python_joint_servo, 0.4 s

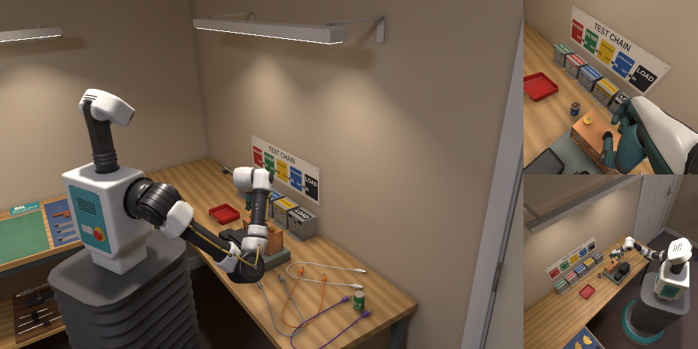R joints 24 33 120 -142 96 -150, 466 -190 219, 5 24 -97, 99 -11 2, 13, tips 17 27 107, 18 67 108, 6 43 74, -10 40 66, -21 39 60. Torso joints 362. Base. Camera -679 -1017 997, 75 51 -41, 54 -84 -6
arm.servo_j([0.420, 0.572, 2.086, -2.474, 1.673, -2.619])
arm.gripper.move(0.013)
arm.move_thumb(0.017, 0.027, 0.107)
arm.move_index(0.018, 0.067, 0.108)
arm.move_middle(0.006, 0.043, 0.074)
arm.move_ring(-0.010, 0.040, 0.066)
arm.move_little(-0.021, 0.039, 0.060)
torso.move(0.362)
base.move(0.000, 0.000, 0.000)

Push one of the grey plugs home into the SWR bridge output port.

arm.servo_j([0.284, 0.779, 2.036, -2.228, 1.417, -2.309])
arm.move_thumb(0.017, 0.027, 0.106)
arm.move_little(-0.021, 0.039, 0.059)
